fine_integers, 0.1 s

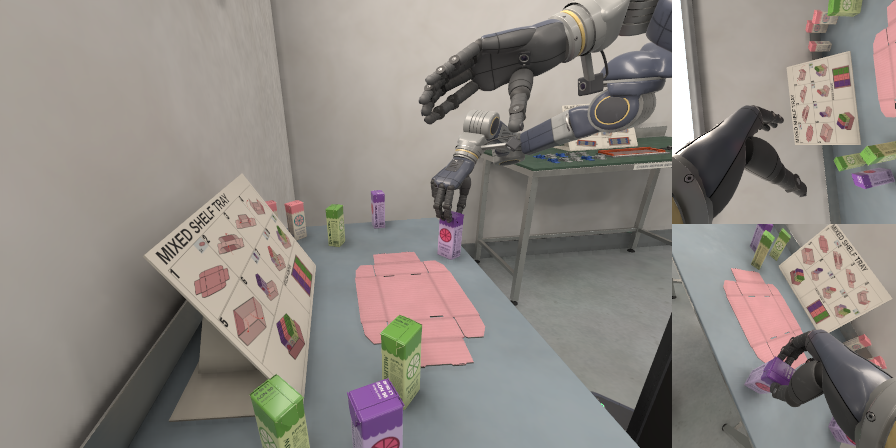R 486 -169 999, 0 0 -100, 83 56 0, 34, tips 15 21 124, 24 71 125, 6 71 125, -10 40 62, -21 40 56. L 591 144 1256, 63 47 -62, -67 74 -11, 96, tips 15 12 123, 21 -106 124, 4 -106 125, -13 -107 122, -28 -104 102. Base. Camera 774 585 1293, 1 -93 -37, -100 2 -7
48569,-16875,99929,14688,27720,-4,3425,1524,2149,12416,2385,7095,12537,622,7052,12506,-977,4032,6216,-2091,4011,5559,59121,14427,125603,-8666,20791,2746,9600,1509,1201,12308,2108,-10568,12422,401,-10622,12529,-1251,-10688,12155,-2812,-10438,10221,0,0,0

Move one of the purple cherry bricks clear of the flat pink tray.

48842,-17071,101681,14684,27716,6,1961,1606,3224,12195,2352,6447,12415,609,6498,12309,-977,4030,5918,-2068,4012,5447,59137,14425,125598,-8661,20792,2757,9600,1509,1200,12308,2108,-10567,12423,401,-10620,12530,-1251,-10688,12155,-2812,-10437,10222,2,-11,-2
